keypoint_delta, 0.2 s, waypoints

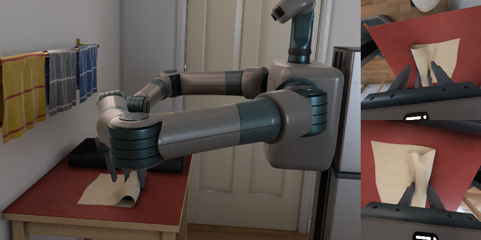R -136 522 1268, -1 99 -14, 99 0 -10, 40. L -148 459 1170, 12 93 33, -99 9 11, 70. Base. Camera 539, 1 23 97, 100 -3 0

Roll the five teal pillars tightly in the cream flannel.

R500502500505499500496499500 L500500500500501500500500500 B500500500
